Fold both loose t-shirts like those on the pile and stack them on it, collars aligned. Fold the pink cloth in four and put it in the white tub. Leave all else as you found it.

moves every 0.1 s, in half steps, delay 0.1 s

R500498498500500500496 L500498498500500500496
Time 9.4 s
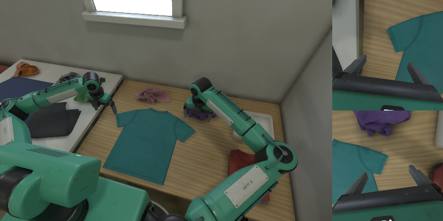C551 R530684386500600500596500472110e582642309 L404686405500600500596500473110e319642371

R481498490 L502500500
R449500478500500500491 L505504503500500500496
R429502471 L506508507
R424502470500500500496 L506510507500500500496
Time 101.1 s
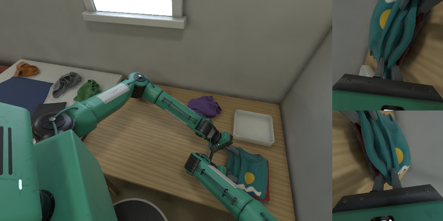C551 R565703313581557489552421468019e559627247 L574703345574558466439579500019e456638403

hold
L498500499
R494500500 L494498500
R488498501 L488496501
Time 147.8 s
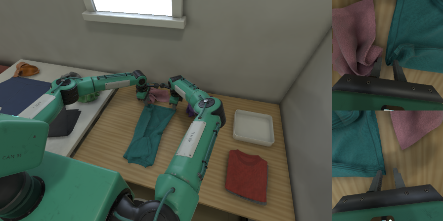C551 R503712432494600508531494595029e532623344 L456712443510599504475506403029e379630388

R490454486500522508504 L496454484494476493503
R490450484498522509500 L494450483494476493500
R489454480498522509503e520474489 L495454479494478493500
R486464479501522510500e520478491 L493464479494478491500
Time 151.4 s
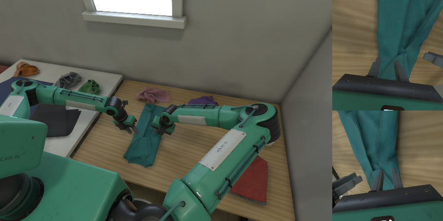C551 R476705377461592511588540474015e562608322 L444706380527596492592472473037e339627385

R497514495503500505494 L493516489504500517500e538492511
R497514495501500506500 L494518493504500517500
R497516497501500506500 L497520495504500516500
R500516498 L497520497504500509500
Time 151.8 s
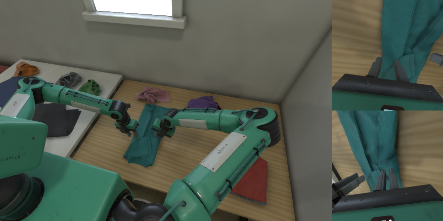C551 R475708376457589513586545475008e563611321 L443710378515599495595485473037e346626387

R500516498 L500520498
R498518499 L498522499
R498518499 L498520499
R500512498 L500512498
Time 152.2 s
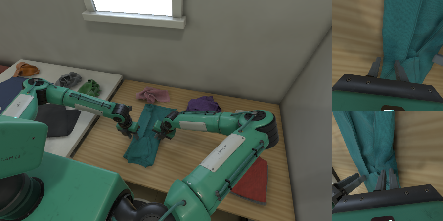C551 R475713376456589513585546475008e563614321 L442715378512599497595488472037e349628388

hold
hold
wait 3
R498500499 L500500498
R498502499 L500502498
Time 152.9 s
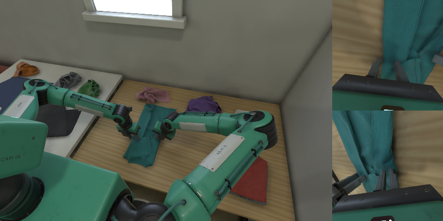C551 R475714376456589513585545475008e563615322 L442716378512599497595488472037e349629387

R496504499 L500504498
L500504498
R496502499 L500504498
R497504497 L500504498
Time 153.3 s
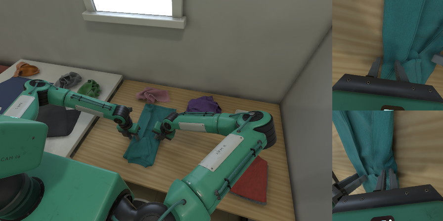C551 R475715376457589513585545475008e562616322 L442717378512599497595488472037e350630387

R497504497 L500504498
R498502499 L500504500
R496504499
L500502498500500500494
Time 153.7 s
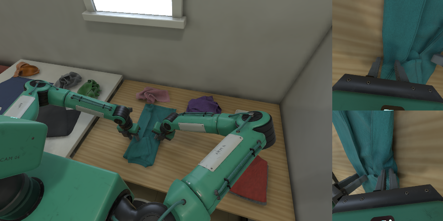C551 R475715376457589513585545475008e562616322 L443717378512599497595487472037e350630387

hold
hold
L498502500500500502497
hold
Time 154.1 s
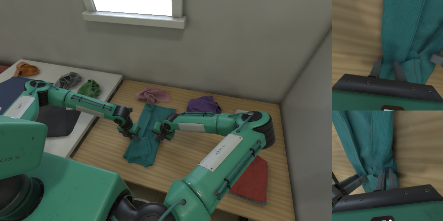C551 R474715376457589513585545475008e562617323 L443717378513599497595487472029e350630387

R498504499 L498504499
L498504499500500502496
hold
L498504500500500500494
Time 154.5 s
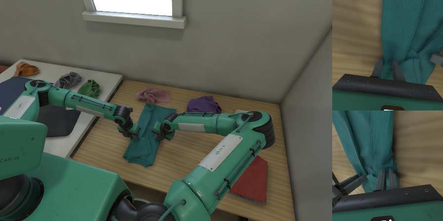C551 R474715376457589513586545475008e562617323 L443717378512599497595488472026e350630387

hold
L496504499500500502493
hold
L496504499500500502493
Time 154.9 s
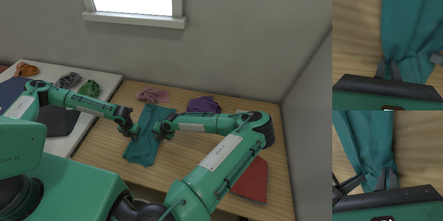C551 R474715376457589513586545475008e562617323 L443717378512599497595487472015e350630387

L496504501500500500493
L496504501
hold
hold
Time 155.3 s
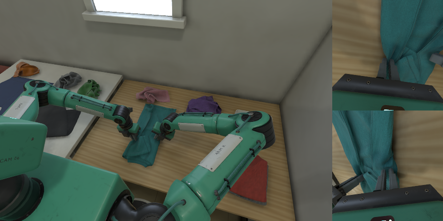C551 R474715376457589513586545475008e562617323 L443717378513599497595487472008e350630387

hold
hold
hold
hold
L498504499500500502500
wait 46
L494502501498500492500
L492500502496500484500
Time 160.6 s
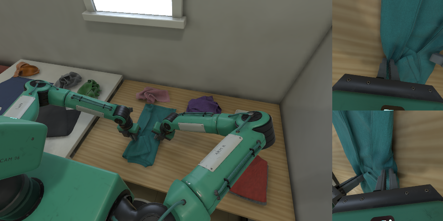C551 R474715376457589513586545475008e562617323 L443717378512599497595487472008e350630387

L490498502493498481500
L492496500493498479500
L494496500495500479500
L494494501495500479500
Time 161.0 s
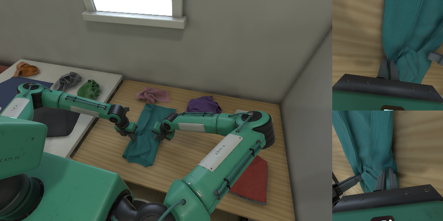C551 R474715376457589513586545475008e562617323 L441717378525597492593474474006e341632385

L494494501495500479500
L492494502495500479500
L492494502495500479500
L494494500493500481500
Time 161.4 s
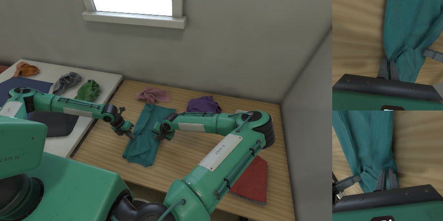C551 R474715376457589513586545475008e562617323 L440716379539591489588459475006e331635381

L498496499497500488500
L500498498e498500499
Le503494503
hold
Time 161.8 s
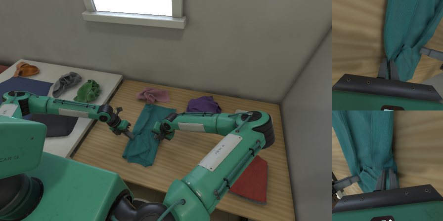C551 R474715376457589513586545475008e562617323 L439715379548587486583450476006e326636378

hold
R497502497 L500498498500500500504
R499500496 L500498498500500500512
R499496496 L498496499
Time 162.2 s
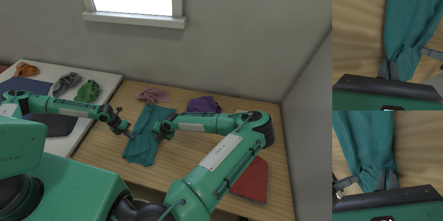C551 R474715376457589513586545475008e562617323 L439715379548587486583451476010e326636379

R499492496 L498494499500500500508
R501488498 L498492499
R502484500500500500503 L498490499
R504478501499500496500 L494484501
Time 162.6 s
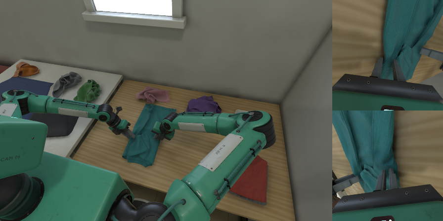C551 R474714376457589513586545475008e562616322 L439714379548587486583450476026e326635379

R507474502498500490507 L491478504
R508470506497500488500 L485472508
R509470510498500490504 L482470511
R512472515498500490500 L485472512
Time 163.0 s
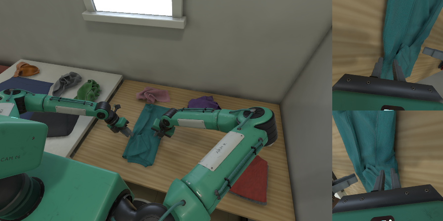C551 R476709377461592512588540474015e562612323 L437710380548587486583450476026e323633378

R515480517497500488503e487476514 L493478512500500500497
R513490519497500488500e484482517 L499484513503500503500
R514498521497500488503e480492519 L502492516506500507500
R515500525497500488500e478494520 L505496519508498508500
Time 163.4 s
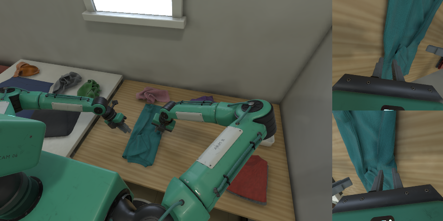C551 R479705381469594510591533473022e559607325 L435705383547587487584451475023e322630378

R516496531498500490503 L508492525508498508496
R519500532497500488500 L511494528508500508500
R519498536497500488500 L513494534508500508500e531484517
R519500541497500488500 L516496537508500508500
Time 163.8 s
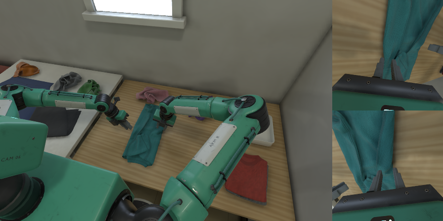C551 R482705388477597507593524472028e555605329 L437704389542591492587458474019e326628380

R521500544497500488505 L517494541510498508496
R522502548497500488500 L521496544510498508500
R524500554497500488503 L523496550508500508500
R524502556498500490500e462508528 L526496553509500510500
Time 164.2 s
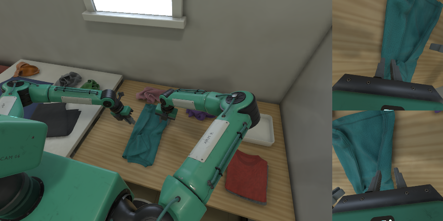C551 R487705398485599504595516472033e550606334 L440704398536593499589465472015e333626383

R525502560499500490503 L529496557509498510495
R526502563499500488500 L533496558510498508500
R527502565497500488500 L536496561510500508500e562496515
R528504569497500488500 L539496564508500508500e566492514
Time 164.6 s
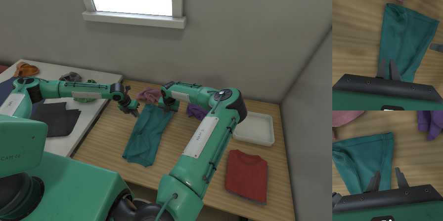C551 R493706411493600502596508472039e542608340 L447703410530595504592473470010e344625387

R527504567499500488500 L540496562508498506500e567498512
R516504539 L526498537e545500507
R505498513501500498503 L509498510502500501500e517500502
Le506504500
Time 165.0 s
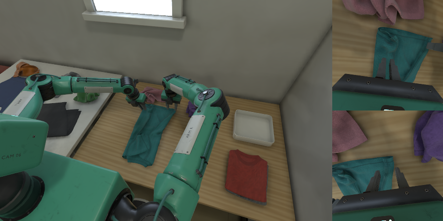C551 R498708424500600500596500472039e532613345 L454703423525596509593478470010e356623389

R499496496
hold
hold
hold
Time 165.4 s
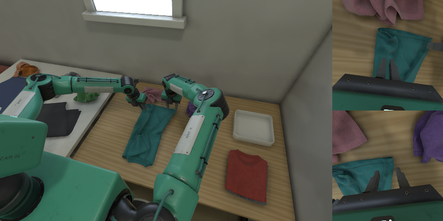C551 R498707424500600500596500472042e532613345 L454703423525596509593479469010e356623389

hold
hold
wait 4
R500502498 L501516498
R501506498 L505536497
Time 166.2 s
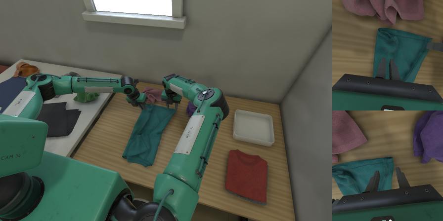C551 R498708424500600500596500472042e532613345 L454703423525596510593479469010e356623389

R501508498 L507542496
R502506500 L507536496
R502506500 L505526497
R501506498 L505516497
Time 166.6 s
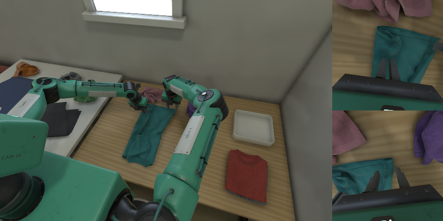C551 R499710424500600500596500472042e531614346 L456712422525596509593479469010e358628389

R501506498 L507508502
R502506500 L507504513
R502506500 L511500526
R501506498 L513500536e531504500
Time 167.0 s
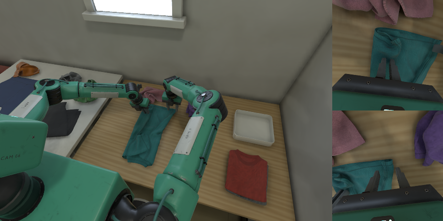C551 R499711424500600500596500472042e531616346 L457714424525596509593479469010e361630389

R500506498 L515498542
R500504498 L515498544502500500497
R500504498 L515498544
R501504498 L514498540500500500506
